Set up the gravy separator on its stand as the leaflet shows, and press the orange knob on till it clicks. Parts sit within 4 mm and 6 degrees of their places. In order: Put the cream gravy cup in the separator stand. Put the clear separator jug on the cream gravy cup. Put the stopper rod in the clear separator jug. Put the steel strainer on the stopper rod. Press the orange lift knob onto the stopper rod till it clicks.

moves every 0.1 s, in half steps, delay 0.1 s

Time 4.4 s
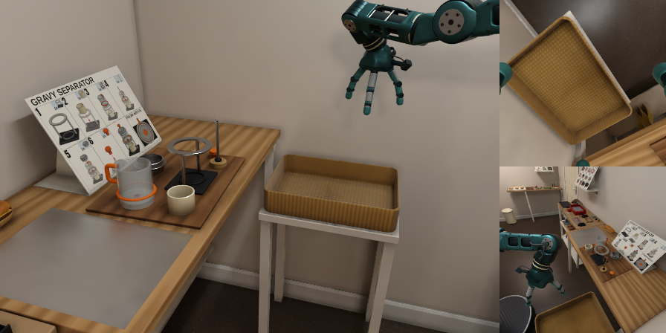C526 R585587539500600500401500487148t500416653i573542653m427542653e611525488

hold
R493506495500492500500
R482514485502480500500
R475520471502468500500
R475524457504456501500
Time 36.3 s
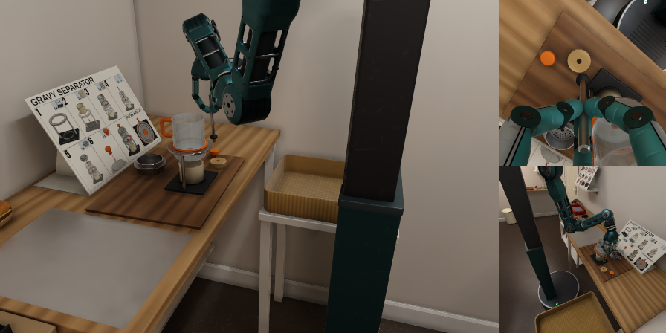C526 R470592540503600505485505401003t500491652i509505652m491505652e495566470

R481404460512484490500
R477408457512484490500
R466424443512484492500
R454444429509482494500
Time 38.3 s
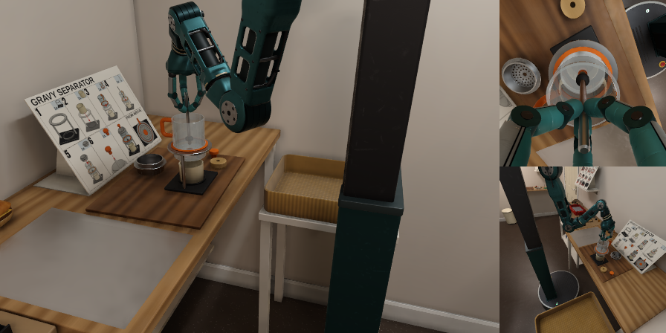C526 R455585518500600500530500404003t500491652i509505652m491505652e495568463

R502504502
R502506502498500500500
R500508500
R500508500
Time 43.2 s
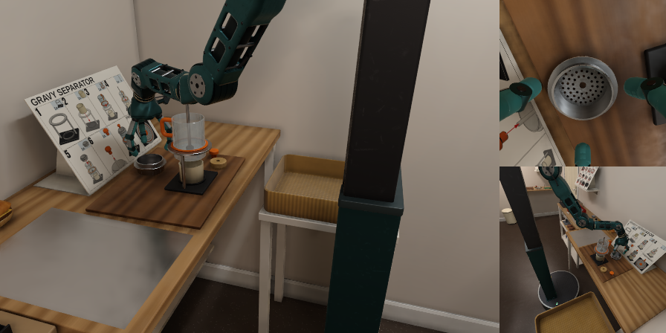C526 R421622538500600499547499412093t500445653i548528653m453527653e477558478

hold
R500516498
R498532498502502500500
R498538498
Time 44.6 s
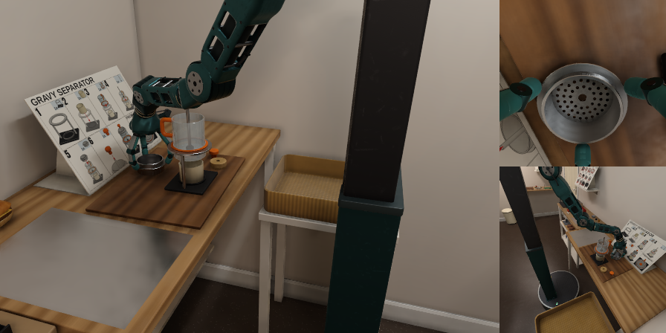C526 R421633538500600500546501411092t500446653i547527653m453527653e476557479

Rt500505500i496498500m500500499
Rt500505500i500500499
Rt500505500i501501500
Rt500502500i497498500m503498500
Rt500507499i490494499m510494499
Rt500512498i483490497m517490498
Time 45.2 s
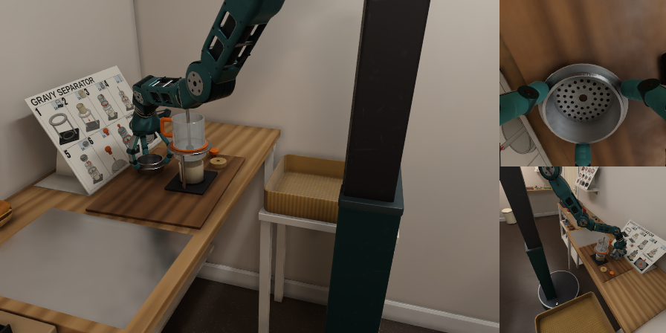C526 R421633538500600501546501411082t500453653i544525653m456525652e476557479

Rt500514497i483490496m517490497
hold
hold
R502478500
R504450503
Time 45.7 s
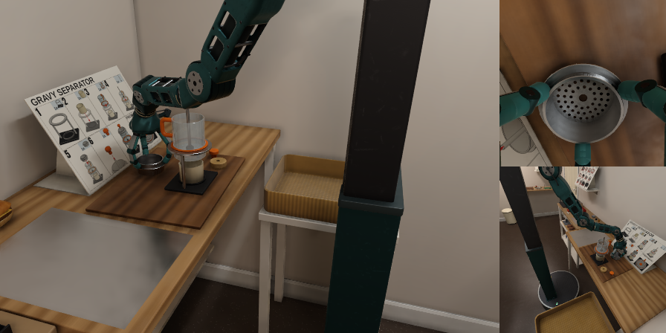C526 R421633538500600500546500411078t500455652i542524652m458524652e476556479

R512426510500502500500
R525414517500506500500
R535406523500508500500
R540404524500508500500
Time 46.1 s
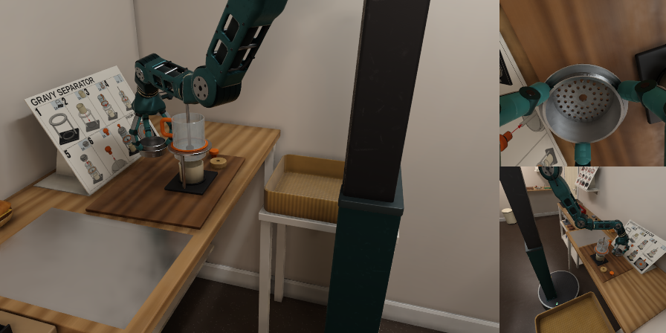C526 R425616540499600501543501410078t500455652i542524652m458524652e479559477

R541404520500506500500
R541402511500506498500
R540400501500506498500
R541400489500506500500
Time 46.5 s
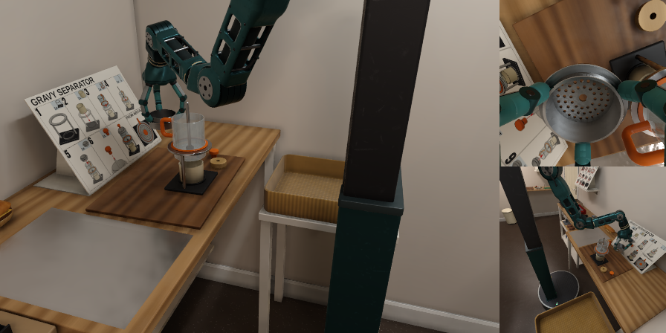C526 R434595543499600501539501408078t500455652i542524652m458524652e482559479

R543406475500506500500
R546414460
R549426444498504498500
R551442434498506498500
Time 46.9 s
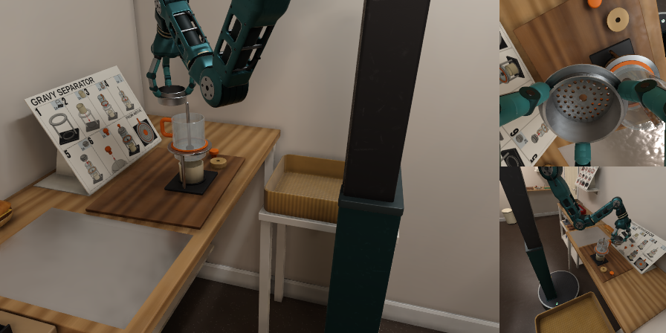C526 R443576536499600501536502407078t500455652i542524652m458524652e483559479

R549462432498506498500
R544480435498506498500
R536496450
R524506466498504500500
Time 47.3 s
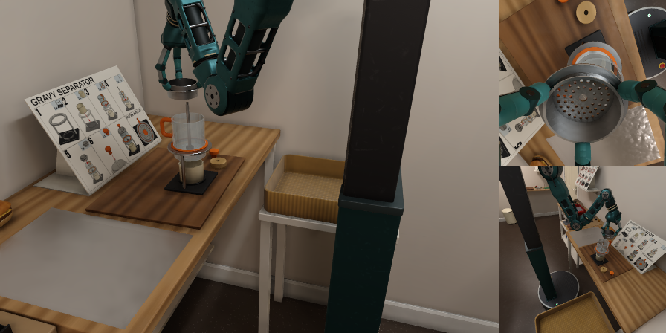C526 R452569523499600501532501405078t500455652i542524652m458524652e486562474

R513506484
hold
hold
hold
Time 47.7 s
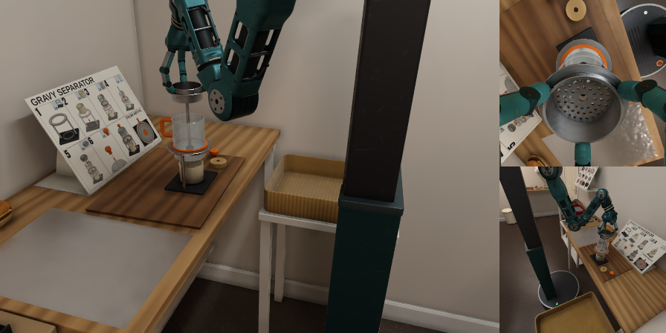C526 R456570519499600501530501405078t500455652i542524652m458524652e488564471

R500500500
R500502498498500498500
R500504498
R498506500
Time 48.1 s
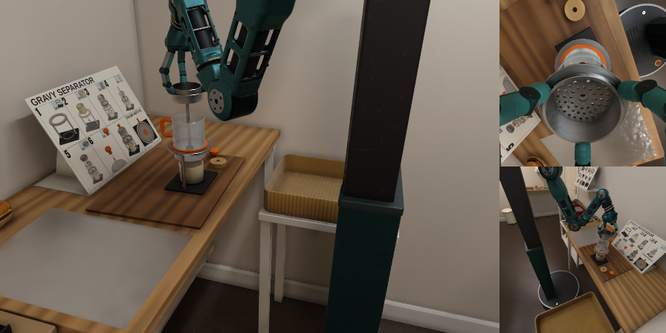C526 R456570518501600500530500405078t500455652i542524652m458524652e488564471

R498510500
R500510500
R500510500
R500510500
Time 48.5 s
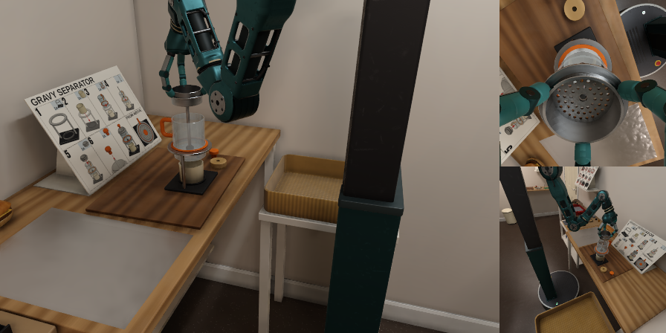C526 R455572519501600500530500405078t500455652i542524652m458524652e489565470

R500510498
R500508500
R500508500
R502510500
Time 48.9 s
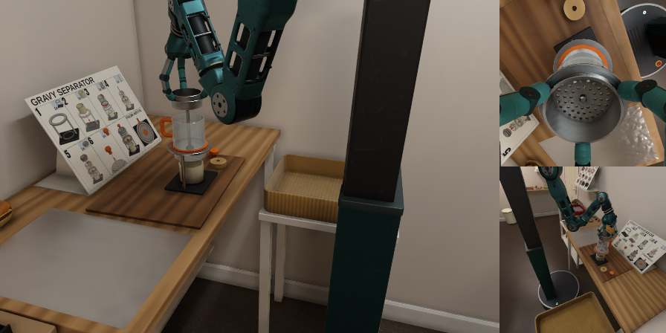C526 R455575519501600500530500405078t500455652i542524652m458524652e490565469

R500510500
R500510500
R500510500
R500510500
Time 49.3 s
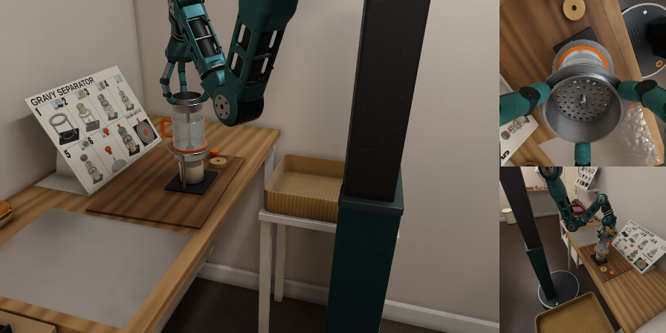C526 R456577519501600500530499405078t500455652i542524652m458524652e491566467

R500508500
R500508498
R500510498
R500510500
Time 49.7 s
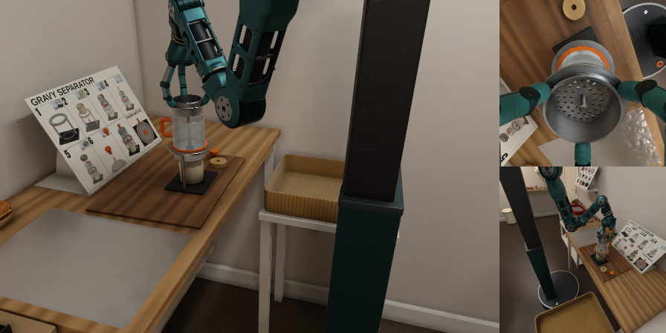C526 R455579518501600500530500405078t500455652i542524652m458524652e492567466

R500510500
R500508500
R500508500
R500510500
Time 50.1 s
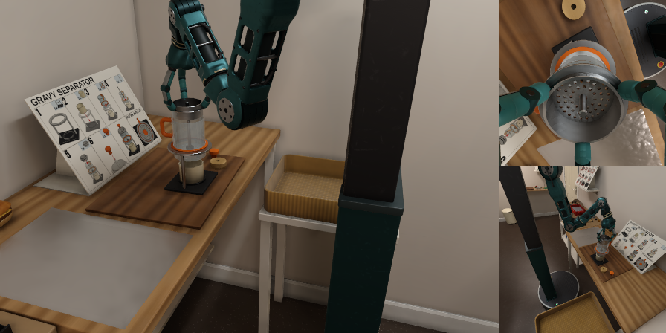C526 R455581518501600500530500405078t500455652i542524652m458524652e494567465

R500510500
R500510498
R500510498
R500510500
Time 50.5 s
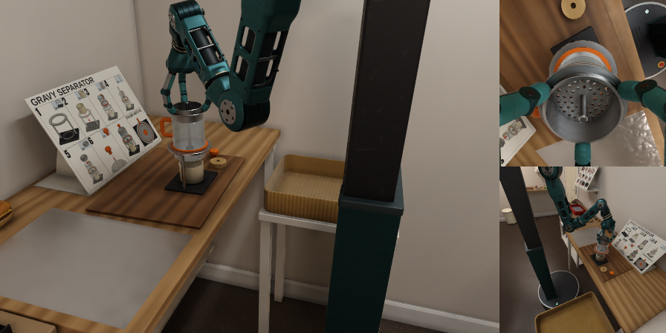C526 R455584518501600500530499405078t500455652i542524652m458524652e495568464

R500508500
R500508500
R500510500
R502510500
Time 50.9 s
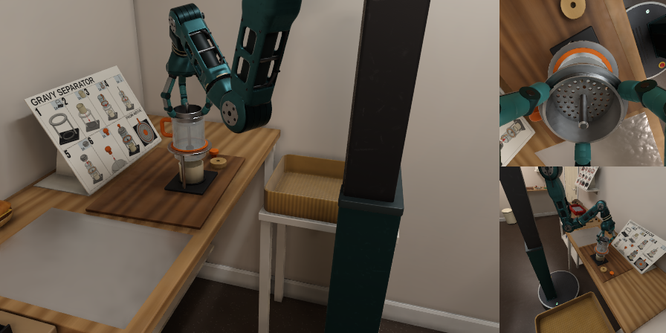C526 R455586518501600500530500405078t500455652i542524652m458524652e496568463

R502510500
R500510500
R500508500
R500504500
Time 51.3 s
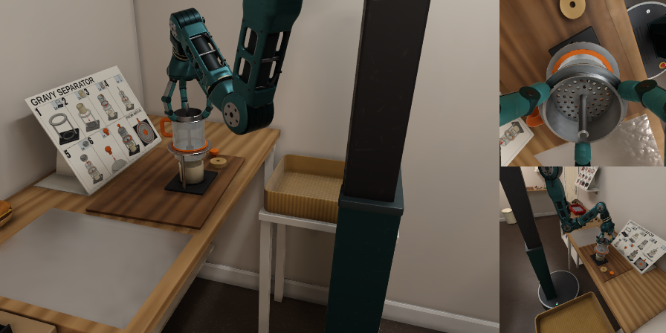C526 R456589518501600500530499405078t500455652i542524652m458524652e497568462

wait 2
Rt500510498i485491497m515492497
Rt500503499i493496499m507496499
Rt500494500i502501500m499501500
Rt500492500i505503500m496503500
Rt500491500i506503500m495503500
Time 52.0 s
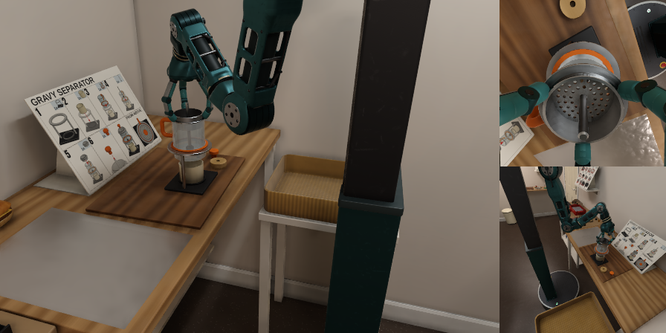C526 R456589518500600500530499405079t500453652i542524652m458524652e497569461

Rt500495500m495503500
Rt500499500i501501500
Rm499500500
hold
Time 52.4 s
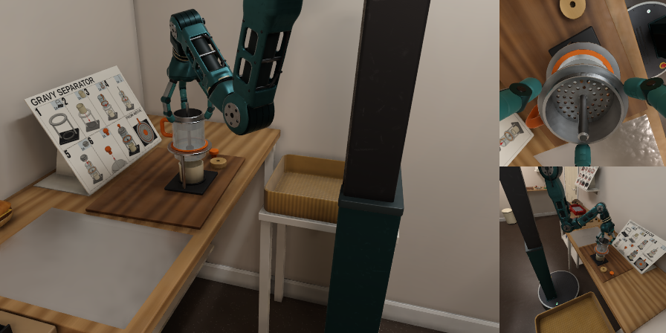C526 R456589518501600500530500405092t500446652i547527652m453527652e497569461

hold
R500476500
R500452500
R497444506
R495452515500502502500
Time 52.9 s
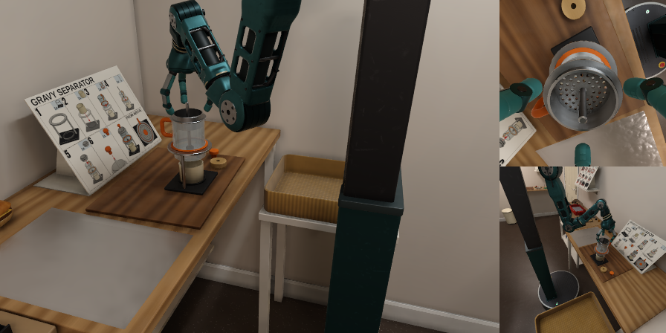C526 R456582518500600500530500405092t500446652i547527652m453527652e495568464

R488480545500508502500
R483514574499512504500
R486540589497512504500
R494556588498512502500
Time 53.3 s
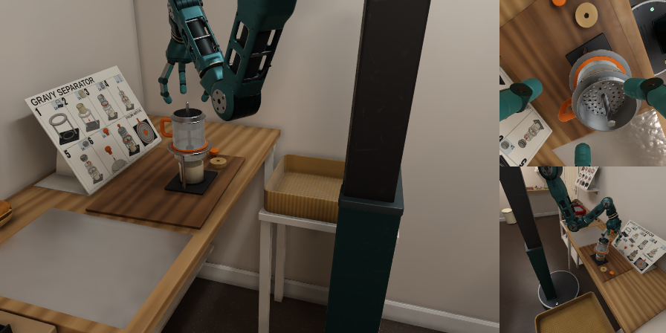C526 R453579528499600500525500403092t500446652i547527652m453527652e490565472

R506570580500510502500
R518578570502508500500
R528584558502506498500
R533588551502504498500
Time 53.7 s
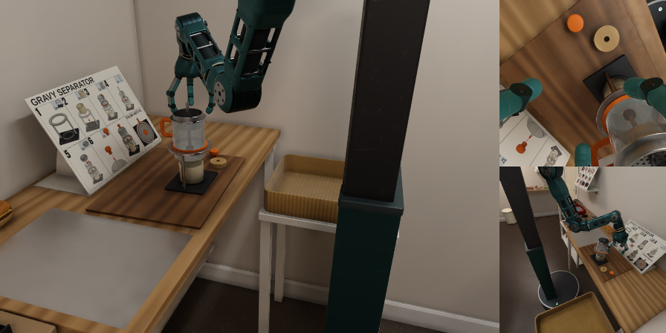C526 R454594545498600498518498402092t500446652i547527652m453527652e491562478

R540590548504502499500
R543588544504504499500
R540580538
R535570533504504501500
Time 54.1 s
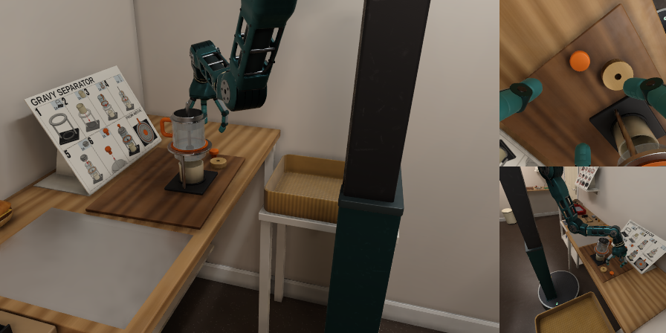C526 R464615557500600498515498401092t500446652i547527652m453527652e494562480

R524556523504504501500
R514540513
R505522505
hold
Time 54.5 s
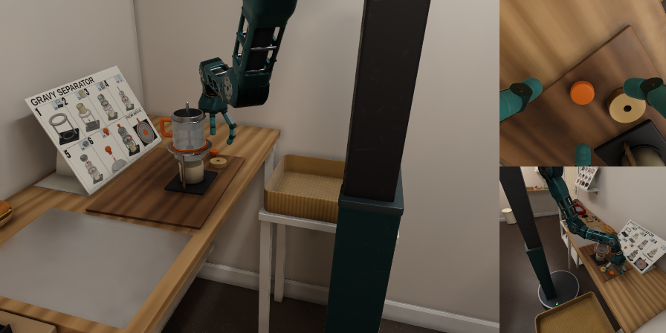C526 R468625561500600500513500401092t500446652i547527652m453527652e496561483

hold
hold
R500516500t500506500i495497500m505497500
R498530500t500511500i490494500m510494500
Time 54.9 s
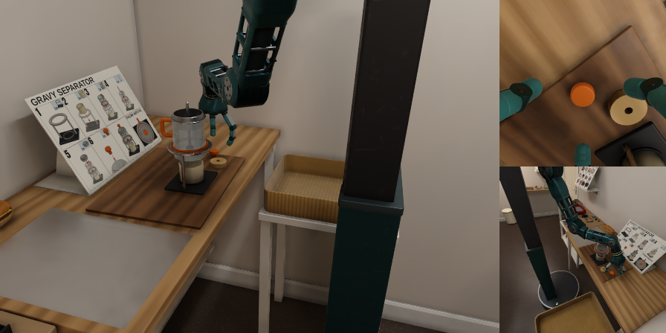C526 R468626561500600500513500401092t500446652i547527652m453527652e496561483

R498536500t500512500i490494500m511494500
R498534500t500512500i490494500m510494500
R500528500t500511500i490494500m510494500
R500520500t500504500i497498500m504498500
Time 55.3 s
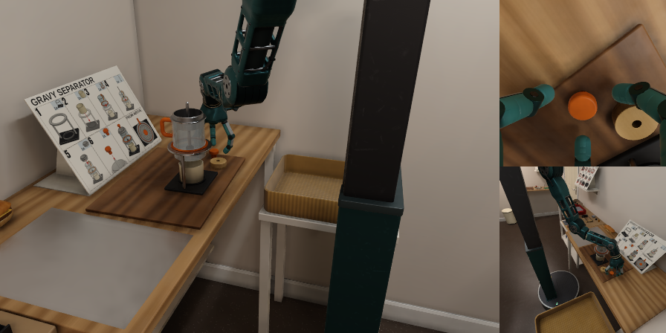C526 R468634561500600500513500401064t500461652i535520653m465520652e495561484

R500512500t500507499i490494498m510494498
Rt500502500i498499500m501499500
Rt500503500i496498500m503498500
Rt500509498i489494497m511494497
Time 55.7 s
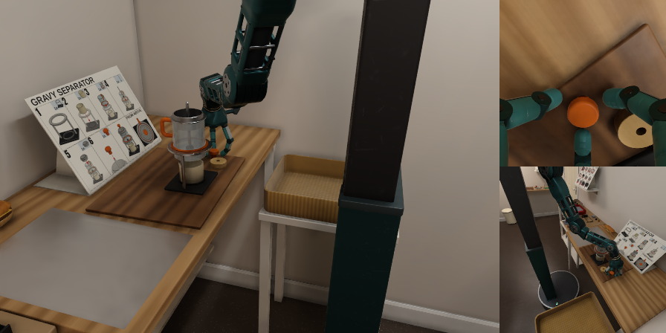C526 R468636561500600500513500401048t500467652i528516652m472516651e495560485

Rt500501500i499499500m501499500
Rt500503501i497498501m502499501
Rt500502502i499500502m501500502
hold
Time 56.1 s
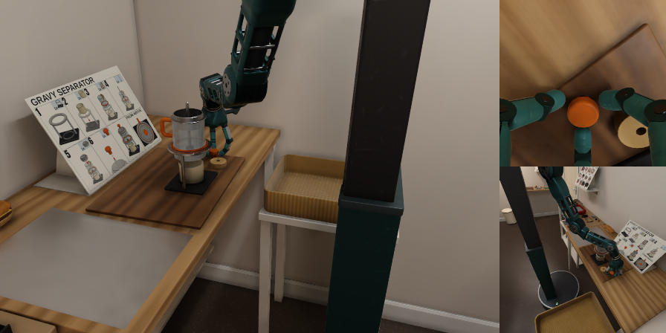C526 R468636561500600500513500401040t500471652i524514652m475514652e495560485

Rt500505500i496498500m504498500
Rt500506500i495497500m504498500
Rt500506500m504498500
Rt500506500i495497500m504498500
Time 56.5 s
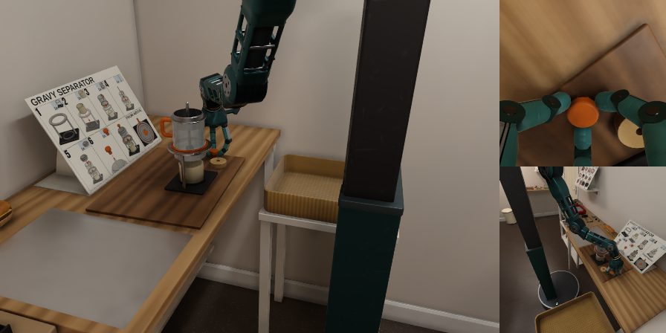C526 R468636561500600500513500401030t500478653i520511653m479512652e495560485

Rt500505498i494496497m505497498
Rt500515492i481489489m518490490
Rt500524486i470483479m529483480
Rt500527484i468481476m532482477
Rt500523487i471483480m528484481
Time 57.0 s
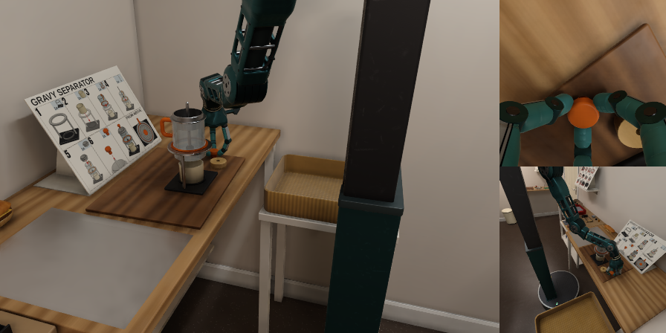C526 R468636561500600500513500401025t500480652i518510652m482511652e495560485

Rt500518491i477487486m522488487
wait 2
R500476500
R498452498
R494432487500498500500
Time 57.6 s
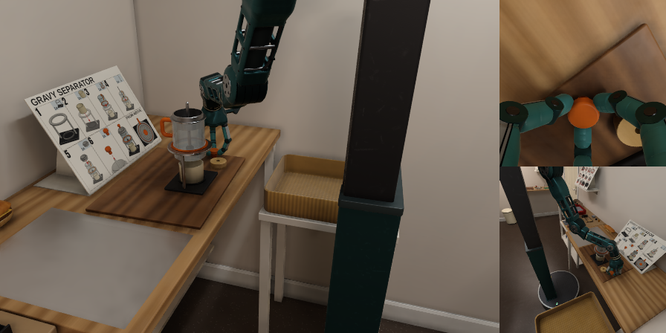C526 R468634561500600500513500401025t500480652i518510652m481511652e495561484

R490422474498496500500t500520490i473485483m525486485
R488416463498494498500t500523488i471483480m528484482
R485414459498492498500t500525486i468482477m531483479
R484412456500492500500
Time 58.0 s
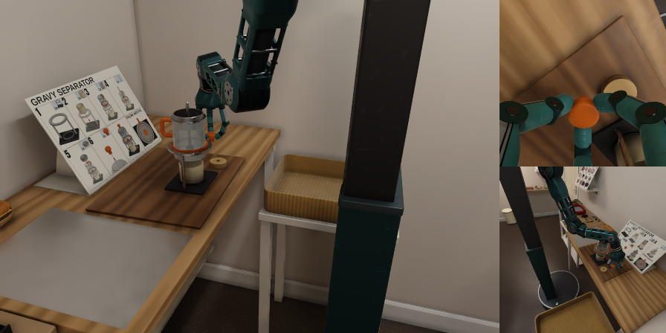C526 R466618556500600500516500401025t500480652i518510652m482511652e496563479

R486412455500494502500
R488412455498494502500m530483479
R488412453498494500500
R485414448500494500500
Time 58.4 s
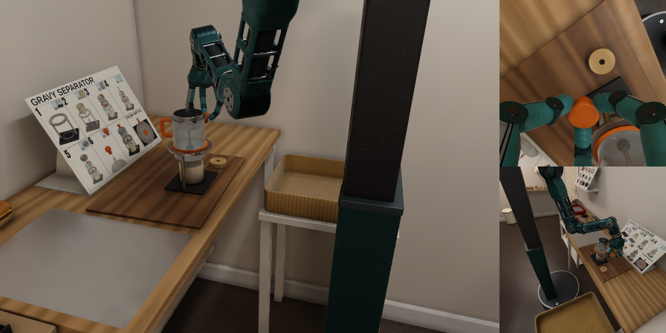C526 R463601548499600501520501402024t500480652i518510652m482511651e496565474

R484420444500494500500
R483426436498494500500
R480434431498494500500
R482448432498494498500
